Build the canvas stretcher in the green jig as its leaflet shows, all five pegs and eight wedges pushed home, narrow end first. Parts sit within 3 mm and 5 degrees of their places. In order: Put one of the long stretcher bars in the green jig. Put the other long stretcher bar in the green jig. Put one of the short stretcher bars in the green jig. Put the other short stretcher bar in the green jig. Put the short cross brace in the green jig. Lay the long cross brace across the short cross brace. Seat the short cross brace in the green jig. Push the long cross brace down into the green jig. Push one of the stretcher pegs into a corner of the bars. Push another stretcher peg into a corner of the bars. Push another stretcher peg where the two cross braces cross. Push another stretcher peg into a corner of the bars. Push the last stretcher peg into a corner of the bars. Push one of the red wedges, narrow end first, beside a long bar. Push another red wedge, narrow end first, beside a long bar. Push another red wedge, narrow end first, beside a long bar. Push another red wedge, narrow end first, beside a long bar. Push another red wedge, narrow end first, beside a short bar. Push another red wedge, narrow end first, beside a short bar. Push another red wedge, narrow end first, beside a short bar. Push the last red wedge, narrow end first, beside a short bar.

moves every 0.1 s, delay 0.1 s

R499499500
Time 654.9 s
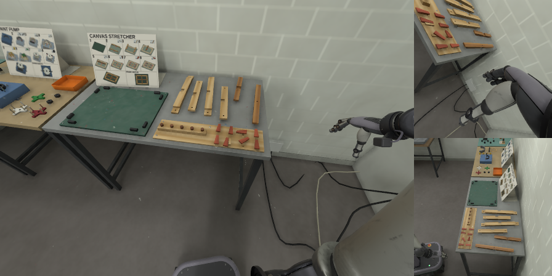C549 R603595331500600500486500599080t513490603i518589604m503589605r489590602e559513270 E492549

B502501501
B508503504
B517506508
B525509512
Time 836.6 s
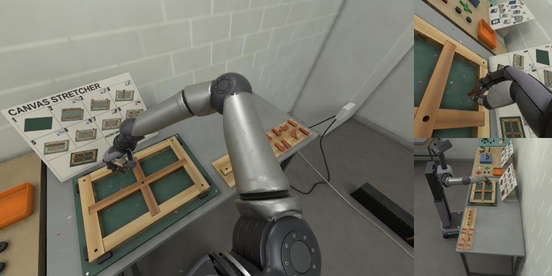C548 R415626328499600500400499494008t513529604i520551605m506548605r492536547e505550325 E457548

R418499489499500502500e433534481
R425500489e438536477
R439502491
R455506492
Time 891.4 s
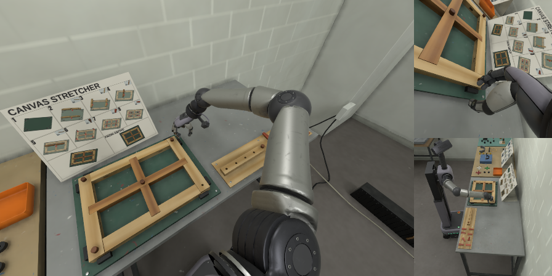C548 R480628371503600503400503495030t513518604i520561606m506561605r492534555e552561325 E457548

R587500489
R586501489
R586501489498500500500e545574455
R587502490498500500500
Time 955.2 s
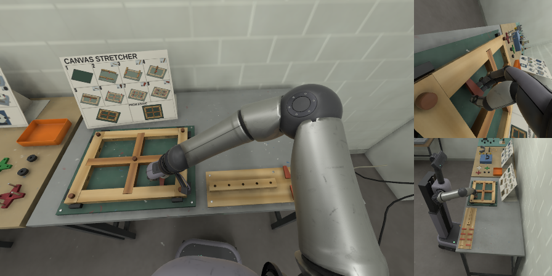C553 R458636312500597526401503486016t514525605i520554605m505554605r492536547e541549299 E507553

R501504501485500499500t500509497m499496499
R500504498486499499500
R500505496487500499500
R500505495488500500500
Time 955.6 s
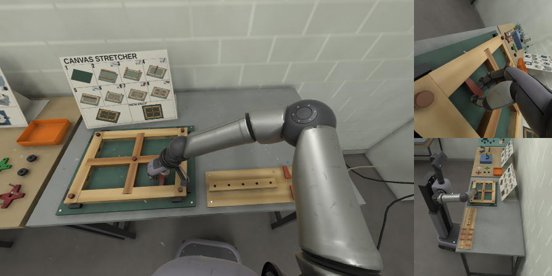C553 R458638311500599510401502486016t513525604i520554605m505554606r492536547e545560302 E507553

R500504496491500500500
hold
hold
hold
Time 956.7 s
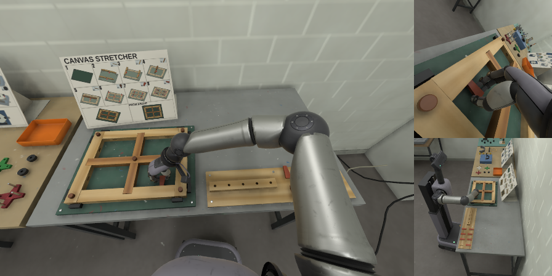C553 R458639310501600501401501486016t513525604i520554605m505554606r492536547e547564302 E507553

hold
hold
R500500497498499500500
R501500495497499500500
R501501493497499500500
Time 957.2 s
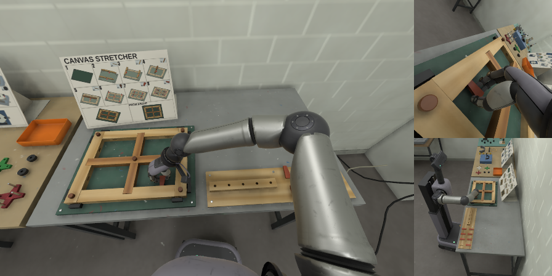C553 R458639310501600500401501485016t513525604i520554605m505554606r492536547e547565302 E507553

R500500492497499500500
R500500491
R500500491
R500500493
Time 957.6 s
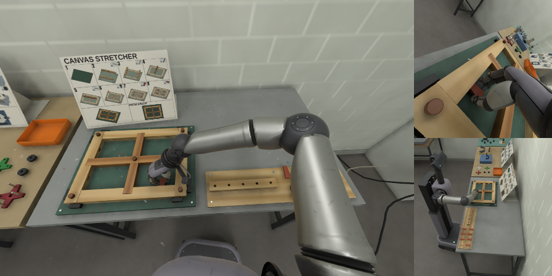C553 R459639307501600497401500484016t513525604i520554605m505554606r492536547e547565302 E507553

hold
hold
hold
Rt500506499i500497499m500497499
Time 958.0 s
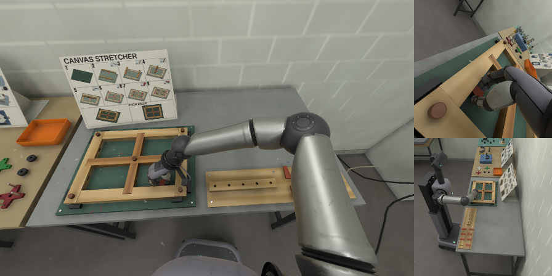C553 R459639306500600496401500485016t513525604i520554605m505554606r492536547e547565302 E507553

Rt500502500i500499500m500499500
Rt500499500i500501500m500501500
Rt500498500i500503500m500502500
Rt500497500i500504500m500504500
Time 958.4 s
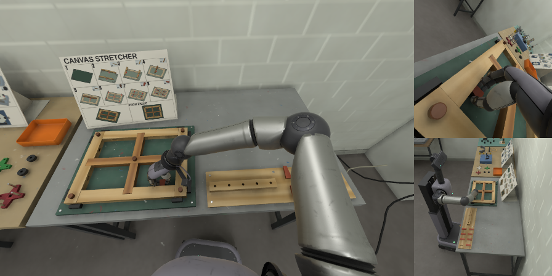C553 R459639306500600496401500485019t512523605i519555605m505555606r492536547e547565302 E507553

Rt500496500i500505500m500505500
Rt500495500i501507500m500505500r500499504
Ri501508500
Ri502508500r500499504
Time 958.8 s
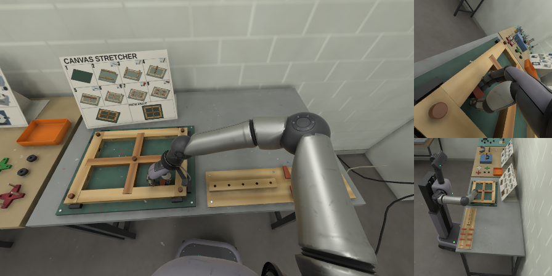C553 R459639306500600496401500485027t512519605i519558605m505560606r492535549e547565302 E507553

Rm501500499r500499505
R499499498
R499494498r500499503
R499488499i502503501r500500502
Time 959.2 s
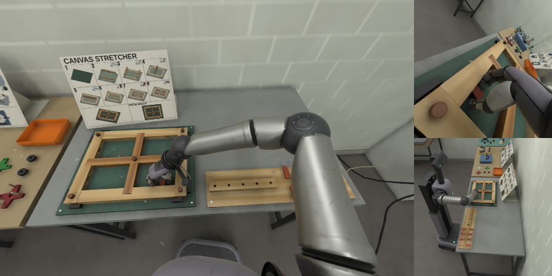C553 R459639306500600496401500485031t512518605i520563605m505561605r492534554e547565302 E507553

R499479499
R499472500
R500471499i501499500
R500473500i499497500
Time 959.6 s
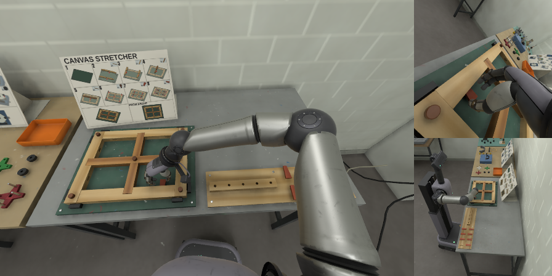C553 R459632306501600496401500484032t512518605i521565606m506561605r492534556e549561302 E507553

R500482500i499496500
hold
hold
R499498499
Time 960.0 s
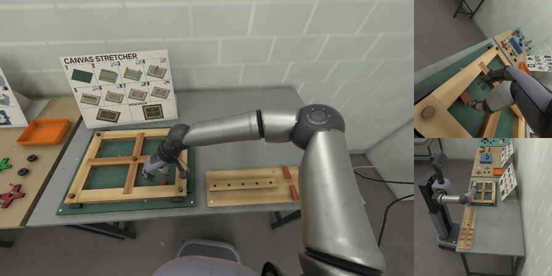C553 R459627307501600496401500484031t512518605i520561606m506561605r492534556e549559301 E507553

hold
hold
R500503500501505500500e499495499
R500507500502510500500
R500510501503513500500
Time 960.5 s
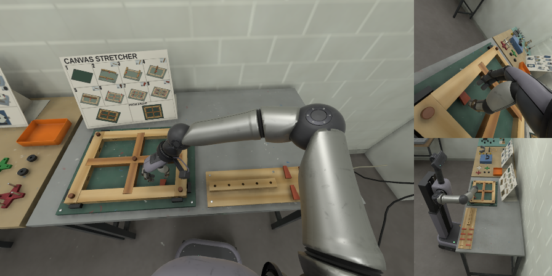C553 R459628307501600497401500487030t512518605i520561606m506561605r492534556e549557301 E507553

R499511500504514500500e487475495
R499508500503511500500e488480496
Re493487497
hold
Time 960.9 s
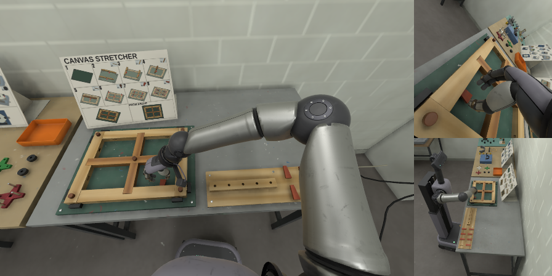C553 R459631307500600500400500499030t512518605i520561606m506561605r492534556e546552300 E507553

hold
hold
hold
R500508499
R500517499
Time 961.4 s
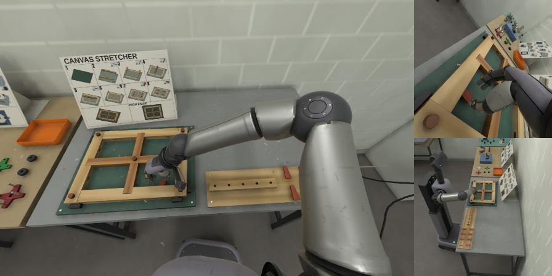C553 R459631307500600500400500502030t512518605i520561606m506561605r492534556e545550299 E507553

R500524499
R500524500
R500517500
hold
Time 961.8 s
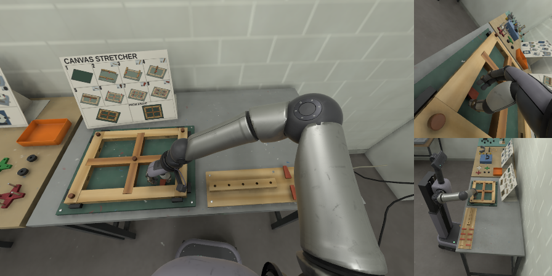C553 R459637307500600500400500502030t512518605i520561606m506561605r492534556e543552300 E507553

hold
R500501499
hold
hold
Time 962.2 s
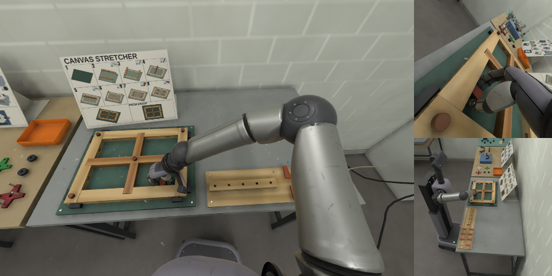C553 R459640307500600500400500502030t512518605i520561606m506561605r492534556e542553300 E507553

Rt500505500i500494500m500497501
Rt500506500i500493500m500496501
Ri500493499m500495500
Rt500505500i499493500m500494500
Rt500505500i500494500m500494500
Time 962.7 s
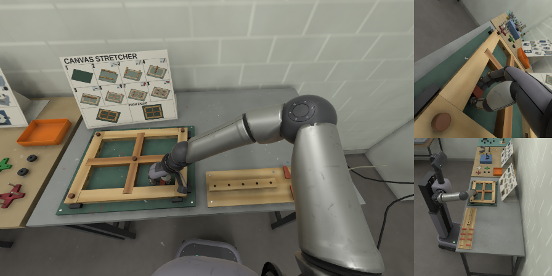C553 R459640307500600500400500502020t512523605i520554605m506556606r492534556e542553300 E507553

Rt500501500i499500500m500494500
Rt501505499i499497499m500498499
Rt501509497i499495498m499497498r500500498
Rt501511497
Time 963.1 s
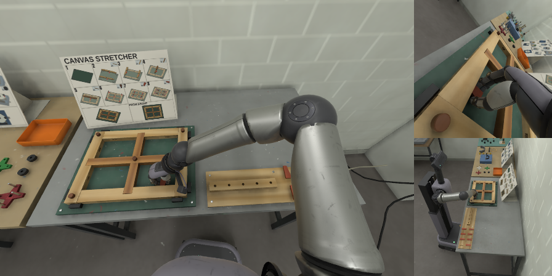C553 R459639307500600500400500502017t512523605i520553606m506553606r492534556e542553300 E507553

Rt501511497i499493498m500495498r500500497
hold
Rr500500498
Rt500510497r500500498
hold
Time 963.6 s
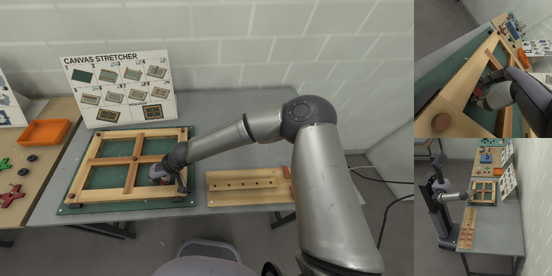C553 R459640307500600500400500502016t513524605i520552606m506554606r492534552e542553300 E507553

Rm499495498r500500498
R499500499500499500500
R498499498500493500500r500500498
R498499497501487500500
R498499498501488500500
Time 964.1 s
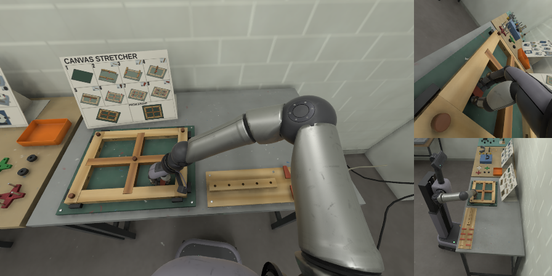C553 R459640307500600500400500500016t512524604i520552606m505554605r492534550e543554301 E507553

Rr500501498
hold
hold
hold
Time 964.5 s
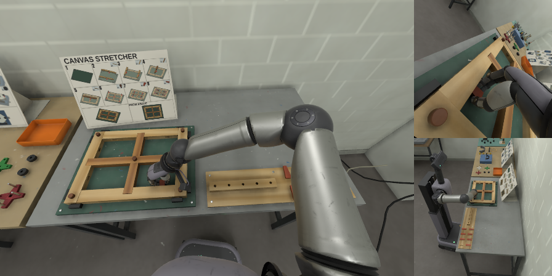C553 R458639306500600501401500490016t512524604i520552606m505554605r492535547e545560302 E507553

Rr500501500
Rt501508499i500496499m500496499
Rt500503500i500499500m500499500
Rt500499500i500501500m500501500r500499500
Rt500498500i500502500m500502500r500499500
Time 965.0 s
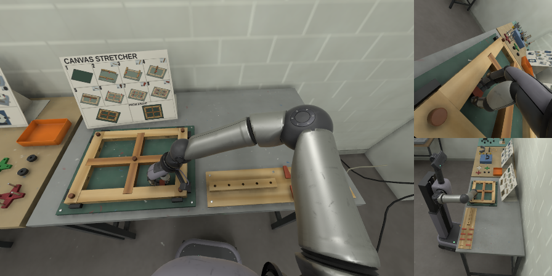C553 R458639306500600501401500490017t512523605i520552606m505554606r492536547e545560302 E507553

Rt500497500i500503500m500503500
Rt500496500i500505500m500504500
Rt501495499i500509499m500506499r500499504
Ri500509499
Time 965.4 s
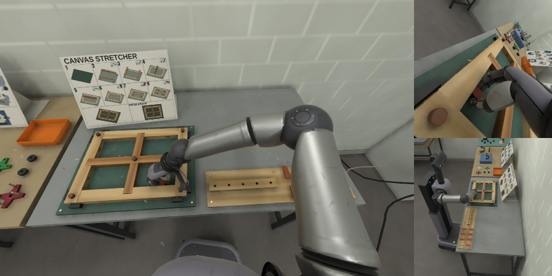C553 R458639306500600501401500490024t511520605i520556606m505558606r492535547e545560302 E507553

Rt501498500i500508499r500500506
Rm500501500r500500505
R500499499
R500494500i500500501
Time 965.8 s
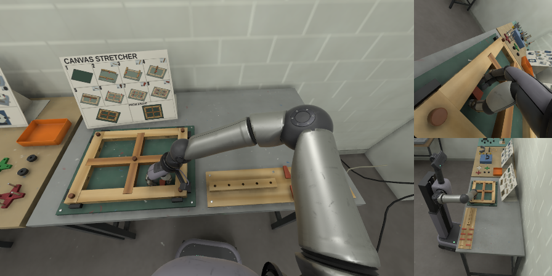C553 R458639306500600501401500490034t512517605i520565605m505562605r492534554e545560302 E507553

R499488500r500500501
R499479501i501498501
R499472501i500497500
R499471501i500497500
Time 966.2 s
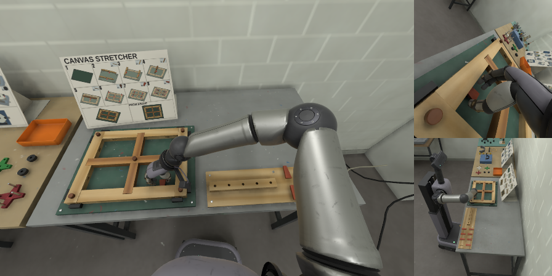C553 R458635307500600501401500490033t512517605i520564606m505562605r492534555e546558301 E507553

R500474499
R500481499
hold
hold
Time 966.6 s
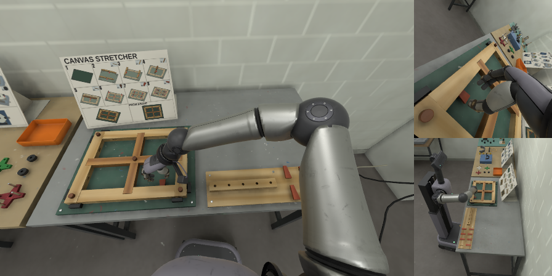C553 R458628307500600501401500490032t512517605i520562606m505562605r492534555e548554300 E507553

hold
hold
hold
R506500503500503500500
R514500507500507500500e513497497
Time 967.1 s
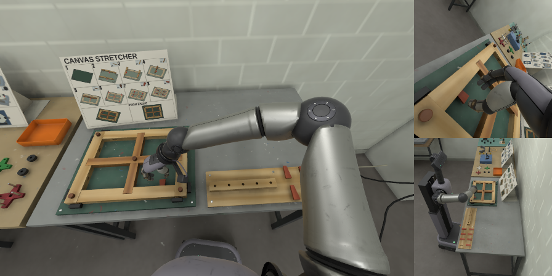C553 R459627307500600501400500490032t512517605i520561606m505562605r492534555e548553300 E507553

R530500513500514500500
R545500519500521500500
R560500525500528500500
R570499528500533500500
